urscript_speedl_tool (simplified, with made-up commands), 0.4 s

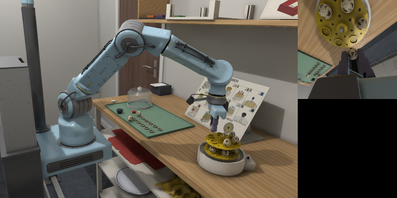R 253 347 822, 0 100 1, -4 1 -100, 24. Base. Camera 514, 1 30 96, 100 -4 0

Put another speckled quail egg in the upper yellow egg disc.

speedl(in_tool([0.010, 0.019, -0.004, 0.00, 0.00, -0.02]), a=5)
rq_move(179)
set_base([0.000, 0.000, 0.000])
